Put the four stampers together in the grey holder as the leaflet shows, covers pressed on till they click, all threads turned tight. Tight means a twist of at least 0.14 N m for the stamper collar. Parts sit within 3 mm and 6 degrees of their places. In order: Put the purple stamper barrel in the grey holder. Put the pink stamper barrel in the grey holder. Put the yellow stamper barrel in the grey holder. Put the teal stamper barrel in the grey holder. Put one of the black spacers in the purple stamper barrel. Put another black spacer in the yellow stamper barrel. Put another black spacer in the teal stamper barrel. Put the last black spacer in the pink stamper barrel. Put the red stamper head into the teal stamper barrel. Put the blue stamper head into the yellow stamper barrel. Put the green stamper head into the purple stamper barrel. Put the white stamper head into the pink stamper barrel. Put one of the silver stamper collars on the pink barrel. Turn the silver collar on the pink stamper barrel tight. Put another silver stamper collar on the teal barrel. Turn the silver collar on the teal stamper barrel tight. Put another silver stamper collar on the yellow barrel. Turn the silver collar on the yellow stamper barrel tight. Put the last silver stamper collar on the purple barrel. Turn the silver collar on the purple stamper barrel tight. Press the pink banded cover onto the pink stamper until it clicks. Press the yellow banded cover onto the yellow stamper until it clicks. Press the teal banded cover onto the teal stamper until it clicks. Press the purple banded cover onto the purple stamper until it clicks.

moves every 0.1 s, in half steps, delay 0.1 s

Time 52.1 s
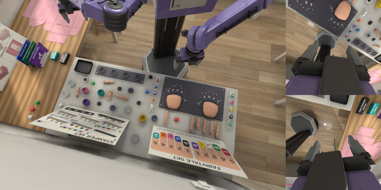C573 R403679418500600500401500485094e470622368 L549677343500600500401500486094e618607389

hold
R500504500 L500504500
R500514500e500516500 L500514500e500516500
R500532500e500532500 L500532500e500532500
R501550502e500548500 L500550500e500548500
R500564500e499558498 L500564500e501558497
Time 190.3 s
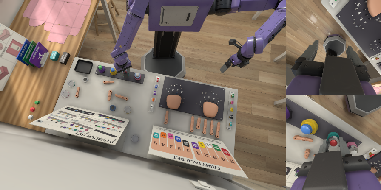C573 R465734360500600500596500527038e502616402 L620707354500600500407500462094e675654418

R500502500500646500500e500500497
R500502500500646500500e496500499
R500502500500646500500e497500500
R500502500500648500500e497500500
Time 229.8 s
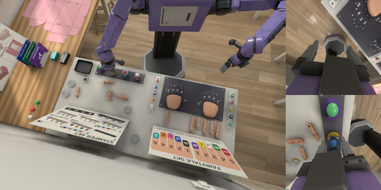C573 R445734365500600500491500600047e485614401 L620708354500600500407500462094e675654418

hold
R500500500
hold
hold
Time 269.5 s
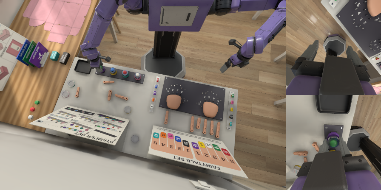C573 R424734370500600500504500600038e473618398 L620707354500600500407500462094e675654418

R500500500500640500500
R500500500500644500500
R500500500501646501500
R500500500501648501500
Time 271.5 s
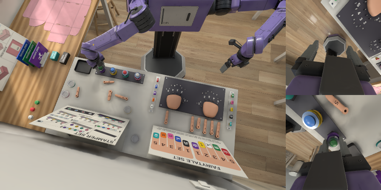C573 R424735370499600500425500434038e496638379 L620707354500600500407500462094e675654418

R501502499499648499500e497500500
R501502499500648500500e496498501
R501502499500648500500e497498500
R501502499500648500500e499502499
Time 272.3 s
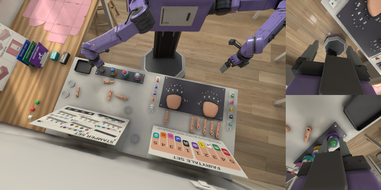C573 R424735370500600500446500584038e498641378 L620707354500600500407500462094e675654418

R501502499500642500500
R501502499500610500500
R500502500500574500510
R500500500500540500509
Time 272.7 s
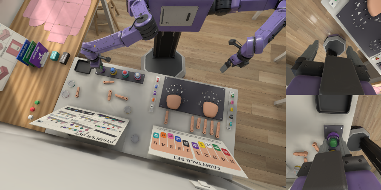C573 R424735370500600501513499599041e502649376 L620707354500600500407500462094e675654418

R499500501500512500500
R499500501500464500500
R499500501500418500500e483462511
R500500500499382499500
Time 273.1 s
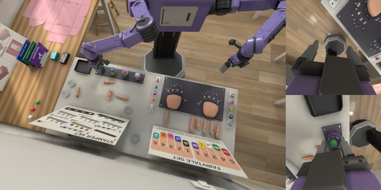C573 R424735370500600501515499599047e501648376 L620707354500600500407500462094e675654418

R500498500499366499500e459422530
R500498500499362499500e453418535
R500498500500360500500
R500498500500360500500e455434537
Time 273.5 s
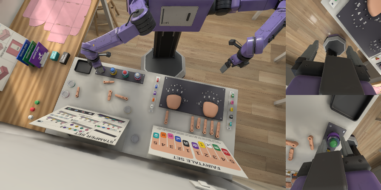C573 R424735370500600500447500585047e494636380 L620708354500600500407500462094e675654418

R501498499500368500500
R500498497500402500500
hold
R500500500
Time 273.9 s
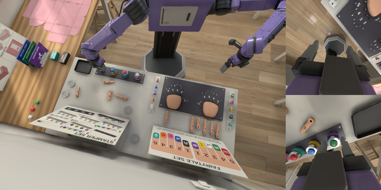C573 R424735370500600500408500538047e489630384 L620707354500600500407500462094e675654418

hold
hold
hold
R500500500500500500460
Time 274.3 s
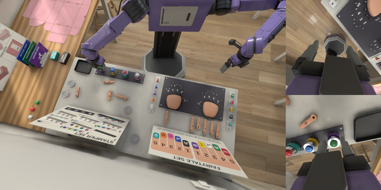C573 R424735370500600500404500529047e489629385 L620707354500600500407500462094e675654418

R500500500500500500460
R500500500500500500461
hold
R500500500500524500500
R500500500500566500500e518522485
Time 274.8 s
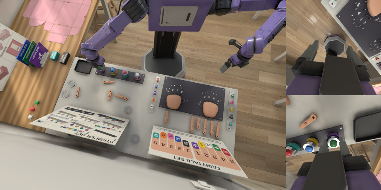C573 R424735370500600500404500529038e489629385 L620707354500600500407500462094e675654418

R500502500500604500500
R500502500500632500500
R500502500500636500500e538554470
R501502499500630500500
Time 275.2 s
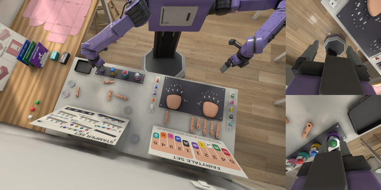C573 R424735370500600500432500573039e494636380 L620707354500600500407500462094e675654418

R501502499500614500500
R501502499500596500500
R500502500500572500500
R500502500500544500500
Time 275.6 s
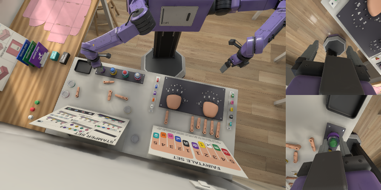C573 R424735370501600500486500599038e498643378 L620707354500600500407500462094e675654418

hold
hold
hold
hold
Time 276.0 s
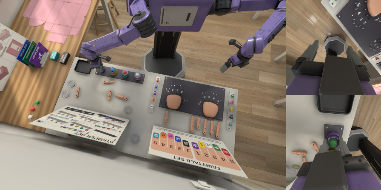C573 R424735370501600500497500600037e499644377 L620707354500600500407500462094e675654418

R500502500500504500517
hold
hold
hold
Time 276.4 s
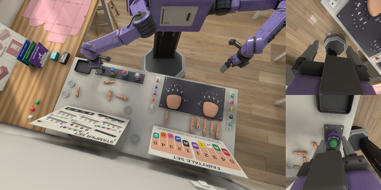C573 R424735370501600500499500600054e499644377 L620708354500600500407500462094e675654418

hold
hold
R496480496497490503500
R489460491493478504500
R468448476490464507500e484458518
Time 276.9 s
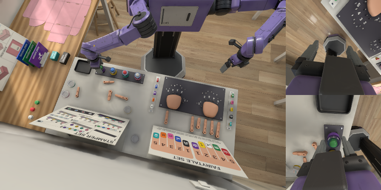C573 R424734370500600500497500600054e499642378 L620707354500600500407500462094e675654418

R445450459487456510505e460460514
R417468439486450511500
R394488422486448514500
R379502412486446514500
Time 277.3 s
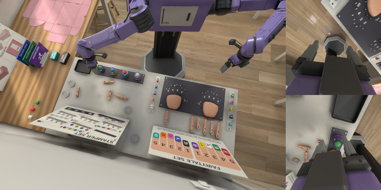C573 R417727365496600493477506597059e494638379 L620707354500600500407500462094e675654418

R375508408486446517500
R372510408487446518500e384528494
R373510406486448520500e384534500
R372510408487448521500e384544505
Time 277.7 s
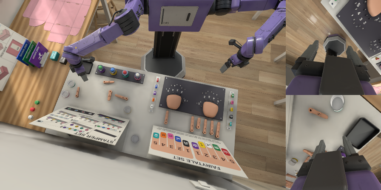C573 R395728349492598484446509584059e472642377 L620707354500600500407500462094e675654419

R372510408486448523500e383556509
R373510409487448524500e385568515
R382512412487448524500e388578521
R407518432490456524500e409568519
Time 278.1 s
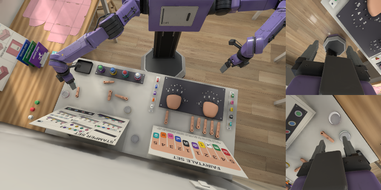C573 R378729336488596476426507567059e458649378 L620708354500600500407500462094e675654419

R437524453491464520500e439552518
R465520476493476516500
R486512489
hold
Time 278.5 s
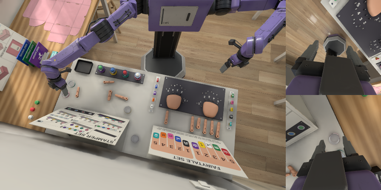C573 R365733327484594469413501549059e446658381 L620707354500600500407500462094e675654419

hold
hold
R500514497
R501528496
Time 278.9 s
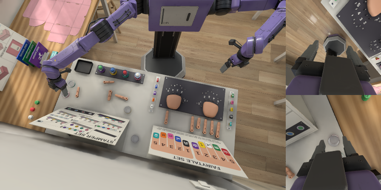C573 R365733326482593467412500547059e446659382 L620707354500600500407500462094e675654418

R501540499
R501544499
R500536500
R500526500
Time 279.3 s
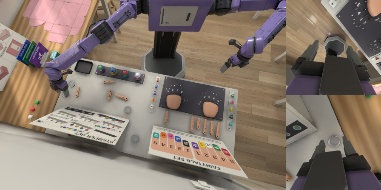C573 R365739326482593467412500547059e445662381 L620707354500600500407500462094e675654418

R500514500
hold
hold
R500500500500500500460
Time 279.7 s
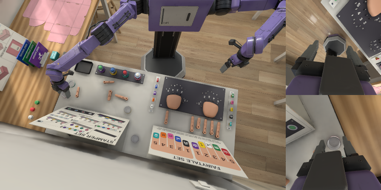C573 R365742326482593467412500547059e445663381 L620707354500600500407500462094e675654418

R500500500500500500460
R500500500500500500460
R500500500500500500490
R500500500500500500490
R500498500500500500490
hold
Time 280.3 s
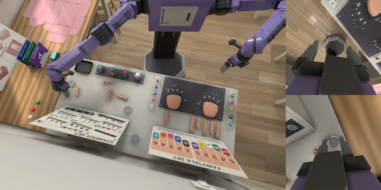C573 R365742326482593467412500547042e445664381 L620707354500600500407500462094e675654418

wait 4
R506482503500494500500
R516462504500486500500
R547450510500474500500
R579448517501464499500e545406503
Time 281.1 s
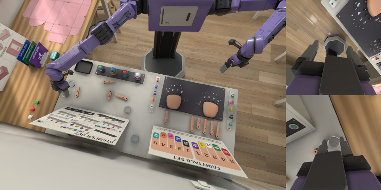C573 R366739326483593466410500543042e447659381 L620707354500600500407500462094e675654418

R614458525501458499500e562390506
R637468530501454499500e569386516
R648478533501452499500e572392522
R654482536501452499500e569400530
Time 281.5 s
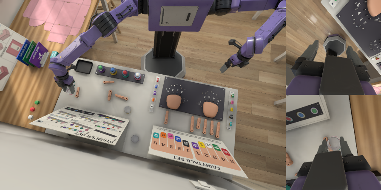C573 R383732330491593463403500523042e457641383 L620708354500600500407500462094e674654418

R655484537501452499500e566408536
R655484537501452499500e563416541
R655482537501452499500e562424546
R657482536501452499500e559430548
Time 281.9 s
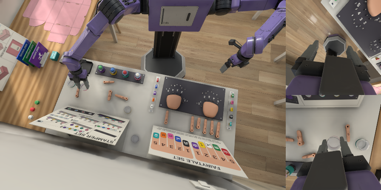C573 R404730335499593462400499501042e465630387 L620707354500600500407500462094e674653418

R655482537501452499500e559436551
R655484537501452499500e559442551
R655484540501452499500e561450553
R654484539501450499500e559454554
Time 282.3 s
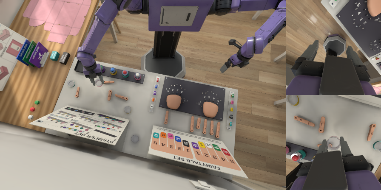C573 R428727340509593463403499475042e475619395 L620707354500600500407500462094e674653418

R654484539501450499500e561460555
R654482539501452499500e561464555
R655482540501452499500e562468560
R654482542501452499500
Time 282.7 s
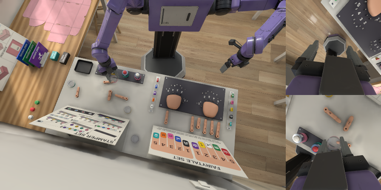C573 R452724346518593467413499451042e485612404 L620708354500600500407500462094e674654418

R651484539501452499500
R643486539501454499500
R614498530501460499500e532490535
R579510523500470497500
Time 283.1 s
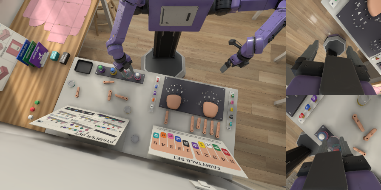C573 R476722352525593473428499431042e495608413 L620707354500600500407500462094e674654418

R542512511500482497500
R518510504
R507504501
hold
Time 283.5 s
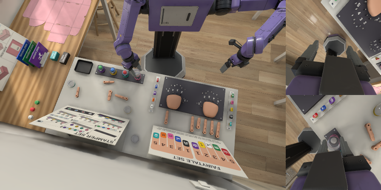C573 R486723355530593477438500422042e496608415 L620707354500600500407500462094e675654418

hold
hold
R500514500
R501528499
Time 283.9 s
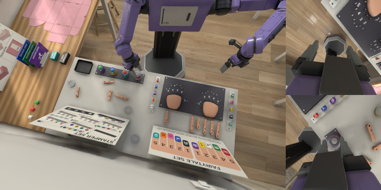C573 R487723355530593477438500422042e496608415 L620707354500600500407500462094e675654418

R501534499500504500500
R501530499500510500500
R501522499500522500500
R500514500500534500500
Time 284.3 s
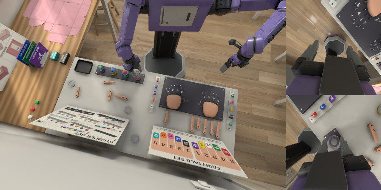C573 R487728355529593476436500423042e494609411 L620708354500600500407500462094e675654418

R499510499500544500500e524502504
R497510500500548500500e514500509
R497514500501550499500e501498507
R499516499501546499500e500498506
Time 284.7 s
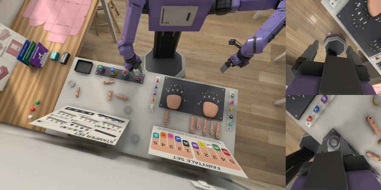C573 R487729355523593470420500440042e497609412 L620707354500600500407500462094e675654418

R499510499500532500500e503498503
Re506500503
hold
hold
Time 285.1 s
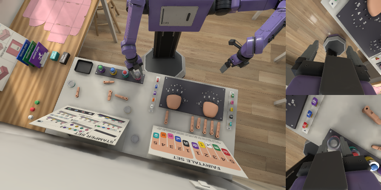C573 R486731354518593467411500454042e497609413 L620707354500600500407500462094e675654418

hold
R500508500
R500516500
R501522499
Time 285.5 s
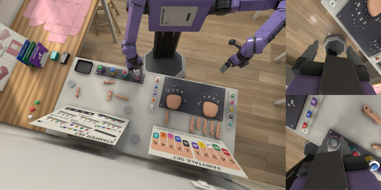C573 R486731354517593467411500454042e497609412 L620707354500600500407500462094e675654418

R500522497
R500522497
hold
R501514499
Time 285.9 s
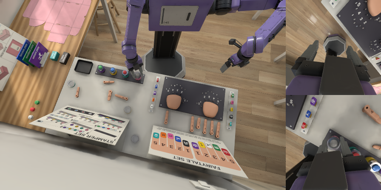C573 R486732354517592465411500455042e495609411 L620707355500600500407500462094e675654418

R500504500
R499498501e511498506
R499494501e511498509
R499492501e508498506
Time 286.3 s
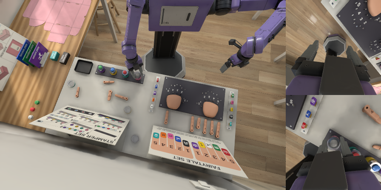C573 R486732354517593466411500454042e496609412 L620708354500600500407500462094e675654418

Re507498504
hold
hold
hold
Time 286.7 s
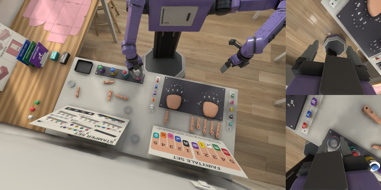C573 R486731354517593466411500454042e496609412 L620707354500600500407500462094e675654418

R500504503
R500508503
R500510503
R499508501503502500515
hold
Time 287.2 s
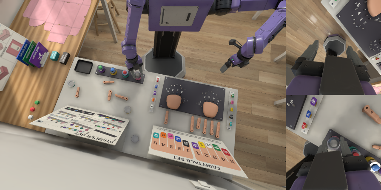C573 R486732354517592466411500454042e495609411 L620707354500600500407500462094e675654418

R500502500
R501500499500500500500
hold
R500500500
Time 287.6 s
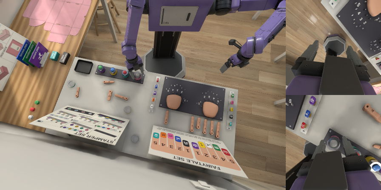C573 R486733354517593467411500455057e496609411 L620708354500600500407500462094e675654418

hold
hold
R500484497503502500500
R499468493507506501500e541498524
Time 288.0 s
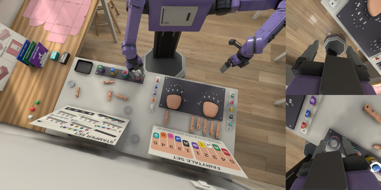C573 R486733354517593467411500455057e496609411 L620707354500600500407500462094e675654418

R499454476511510503500e554504523
R497456458516514504503e548512506
R495472426518514504500e530522470
R489492401520514506500e506534435
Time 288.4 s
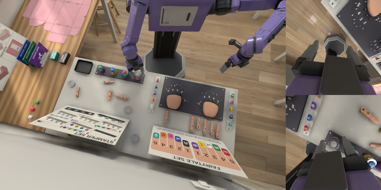C573 R486726350514595472408502460060e504611413 L620707354500600500407500462094e675654418

R482506383520516506500e486544412
R474514377520516506500e479556402
R462516377518516507500e482568400
R455518378518516507500e486580401
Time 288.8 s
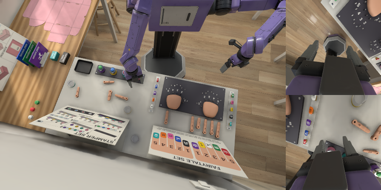C573 R484727332510598482405504468060e502619398 L620708354500600500407500462094e675654418

R450518378517516509500e485590402
R448520380517516509500
R450520384516514507500
R451520394516514507500
